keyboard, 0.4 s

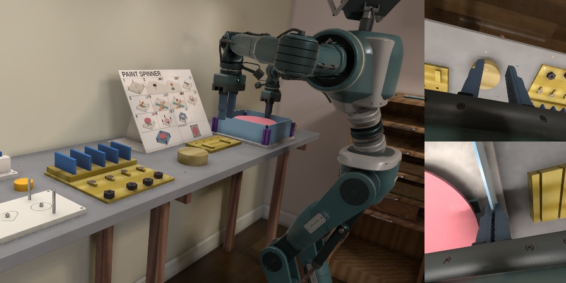R 289 312 1736, 0 100 0, 57 0 82, 2. L 63 210 1127, 0 100 0, -56 0 -83, 34. Base. Camera 389, 3 25 97, 99 -10 0

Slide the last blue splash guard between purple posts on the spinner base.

R> r10 z11
